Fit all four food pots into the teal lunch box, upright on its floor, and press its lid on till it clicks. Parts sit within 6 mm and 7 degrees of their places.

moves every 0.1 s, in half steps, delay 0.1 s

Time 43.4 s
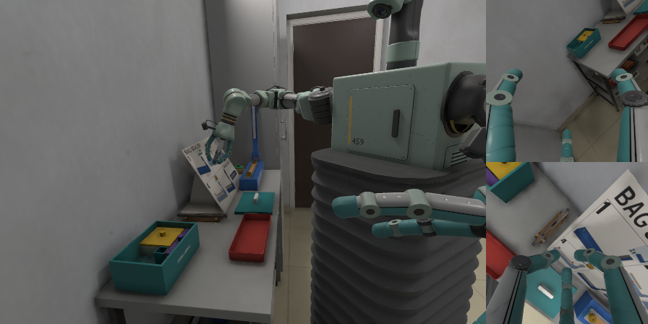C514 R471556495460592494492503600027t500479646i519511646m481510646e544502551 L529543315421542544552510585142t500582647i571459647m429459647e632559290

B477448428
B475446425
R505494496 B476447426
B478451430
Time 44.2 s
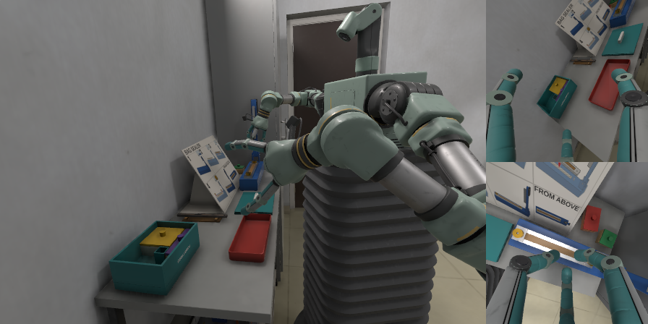C514 R511557577460591507527505596027t500479646i519511646m481510646e597503602 L502543388441543569579511561142t500582647i571459647m429459647e590559326

hold
hold
hold
hold
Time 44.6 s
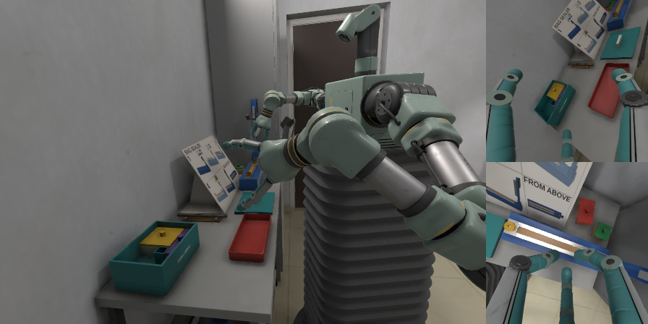C514 R511556578460591508528504596027t500479646i519511646m481510646e599503603 L501543388442543569579510560142t500582647i571459647m429459647e588559328

hold
hold
hold
hold
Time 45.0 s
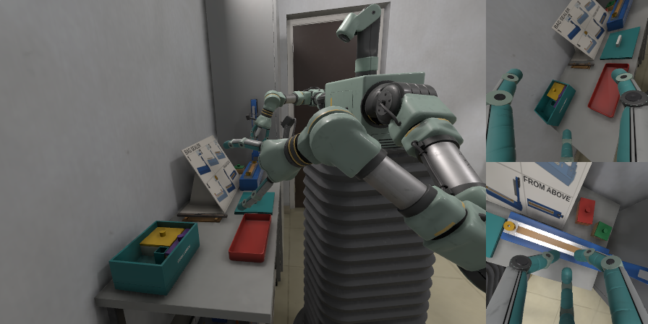C514 R512556579460591508528504596027t500479646i519511646m481510646e599502603 L502543390442543569579511560142t500582647i571459647m429459647e588559328

hold
hold
hold
hold
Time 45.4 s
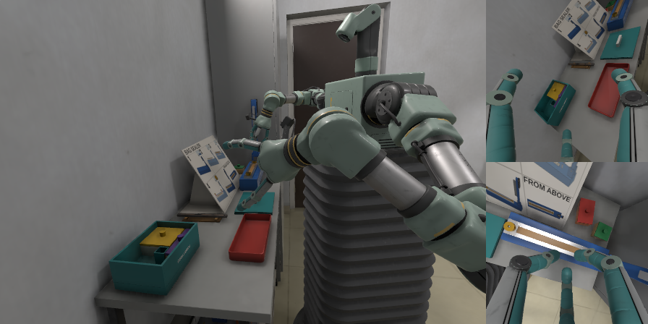C514 R511556578460591508528504596027t500479646i519511646m481510646e599503603 L501543389442543569579510560142t500582647i571459647m429459647e588559328

R497502505497504505500
R491506510493510510500
R478514519489518517500
R472518524487526520500
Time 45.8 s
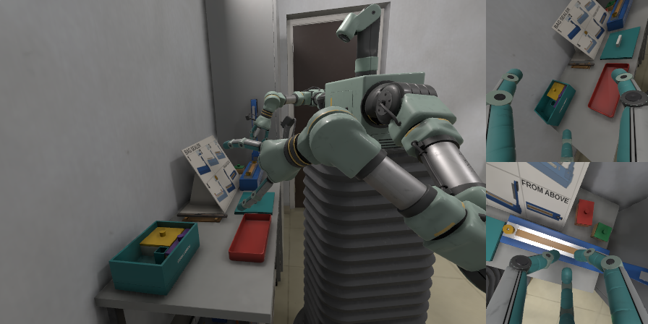C514 R510557580457590507533509594027t500479646i519511646m481510646e600503603 L502543389442543569579510560142t500582647i571459647m429459647e588559328

R464522529482530524500
R463524530480532525500
R457526531479532527500
R455528530479532527500
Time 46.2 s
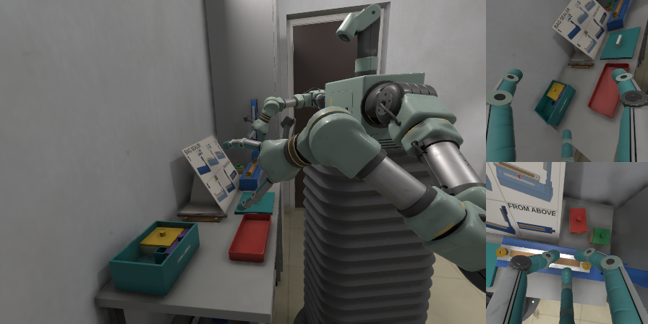C514 R503562585446584506547524585027t500479646i519511646m481510646e601504603 L502543389442543569579510560142t500582647i571459647m429459647e588559328

R450530531478534526500
R444532532478536522500
R436534534482540512500
R429536534486540500500
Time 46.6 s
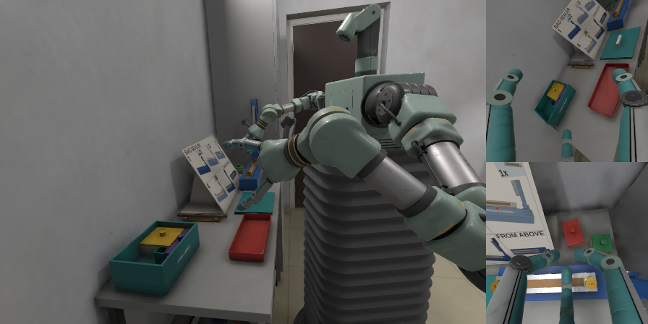C514 R493567591437578508559540570027t500479646i519511646m481510646e597507604 L502543389442543569579510560142t500582647i571459647m429459647e588559328

R430534532487538487500
R435530528488532475500
R443524520486526467500
R452520514485520461500
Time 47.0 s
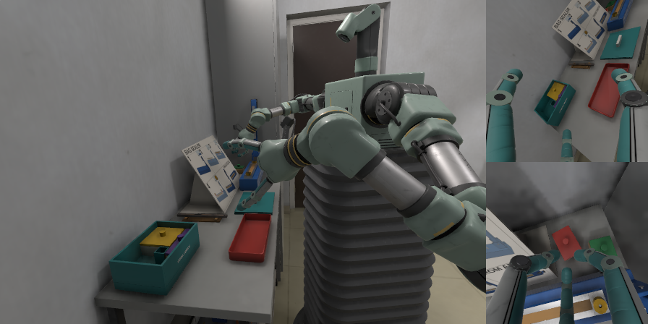C514 R482574596449585513576537554027t500479646i519511646m481510646e580511603 L501543390442543569579510560142t500582647i571459647m429459647e588559328

R456516509485516458500
R459514506483512457500
R462514503483512457500
R464516503483510457500
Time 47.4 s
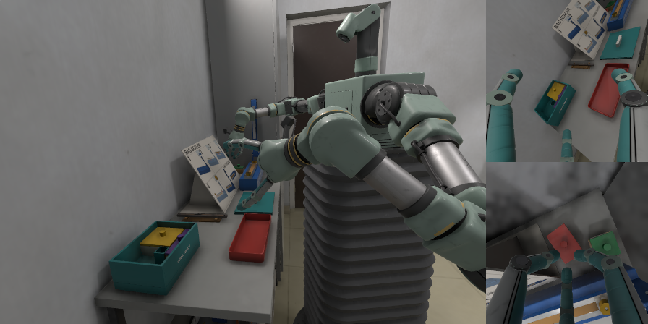C514 R475577598472596508587522544027t500479646i519511646m481510646e561514599 L502543390442543569579510560142t500582647i571459647m429459647e588559328

R467520502484510460500e384500451
R472522503484510463500e388502444
R477522502489508471500
R486522500493506478500
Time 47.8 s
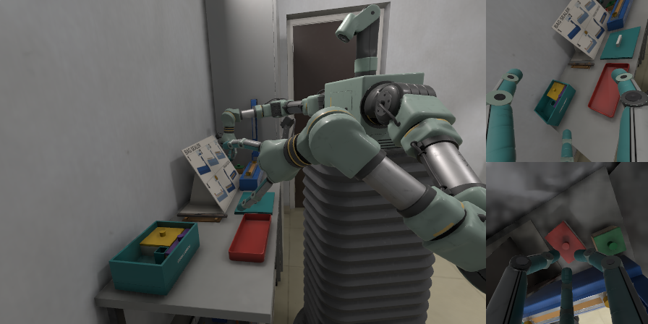C514 R470581598495600499592505538027t500479646i519511646m481510646e543514591 L501543389442543569579510560142t500582647i571459647m429459647e588559328

hold
R500508500
hold
hold
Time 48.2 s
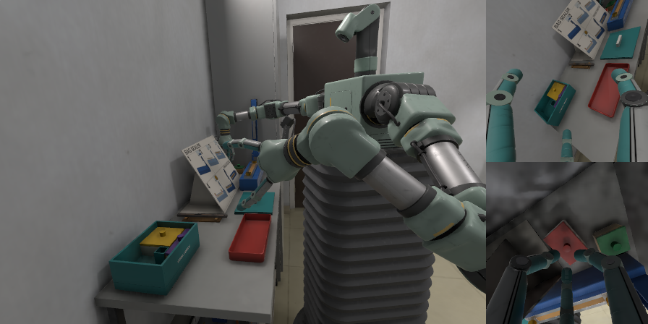C514 R469584598500600498593501537027t500479646i519511646m481510646e539515588 L502543389442543569579511560142t500582647i571459647m429459647e589559328

hold
hold
R501512498
R502528497500502500500
R502546497
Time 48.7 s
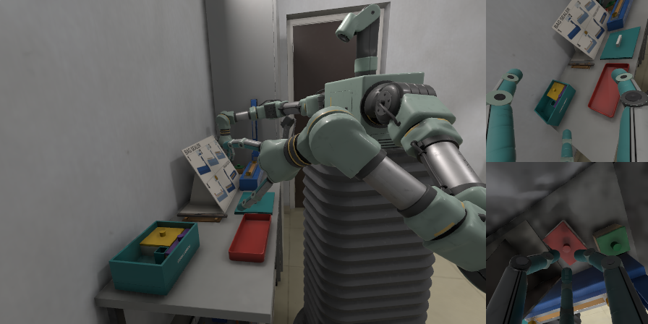C514 R469585598500600498593501537027t500479646i519511646m481510646e538516587 L501543389442543569579510560142t500582647i571459647m429459647e589559328

R504552498
R504548498
R504540498
R501524498
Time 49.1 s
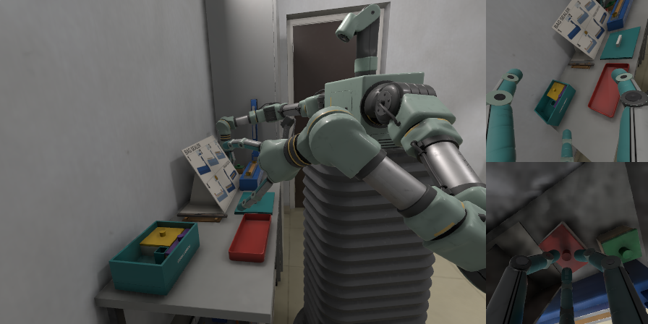C514 R469594598500600498593501536027t500479646i519511646m481510646e538520586 L501543389442543569579510560142t500582647i571459647m429459647e589559328

hold
R503500499
hold
hold
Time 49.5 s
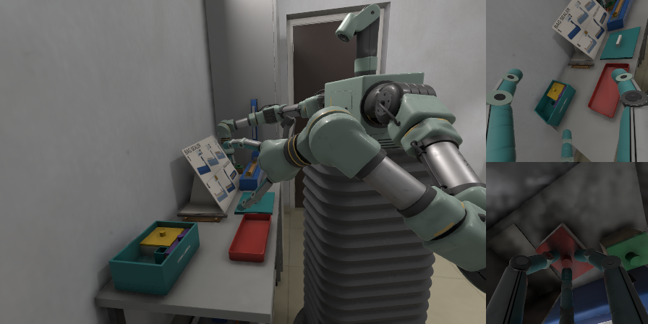C514 R469596597500600498593501536027t500479646i519511646m481510646e537521586 L501543389442543569579510560142t500582647i571459647m429459647e589559328

hold
hold
Rt500504500i497498500m503499500
Ri496498500m504498500
Rt500505500
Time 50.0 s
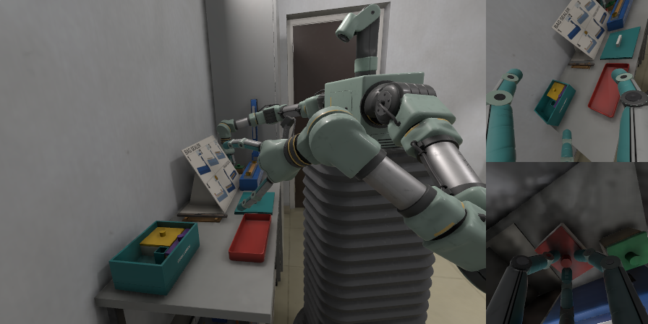C514 R469596598500600498593501536022t500481646i517510646m483510646e537521586 L502543389442543569579510560142t500582647i571459647m429459647e589559328

Rt500504500i496498500m504498500
Rt500504500i496498500m504498500
Rt500499500i496498500m504498500
Rt500499500i496498500m499500500
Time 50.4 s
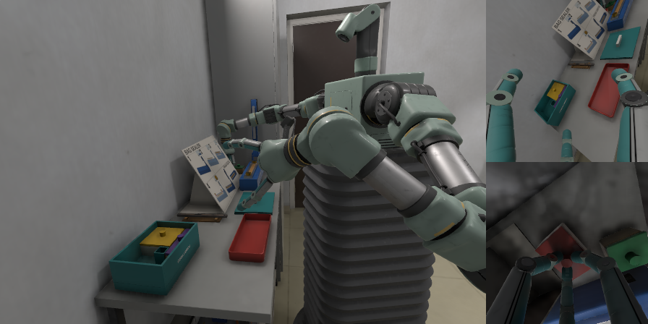C514 R469596598500600498593501536016t500483647i513508647m486508647e537521586 L502543389442543569579510560142t500582647i571459647m429459647e589559328

Rt500505498i495497497m506496497
Rt500514494i485492491m516491491
Rt500517492i482490488m520489488
R501492498
R504474498t500514493
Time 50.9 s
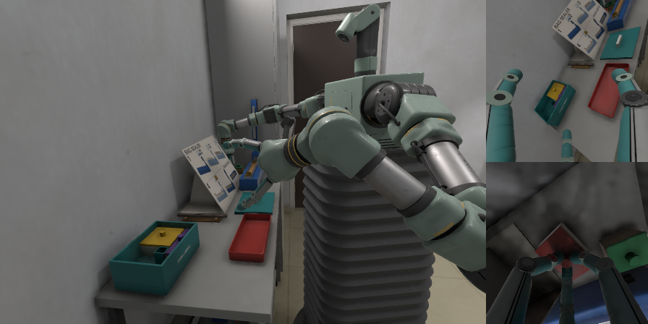C514 R469596598500600498593501536012t500486646i511507646m488508646e537521586 L501543390442543569579510560142t500582647i571459647m429459647e589559328

R508452498
R522420500499502502500
R537398503500508500500
R549386502500520500500t500516492i480489487m520487486
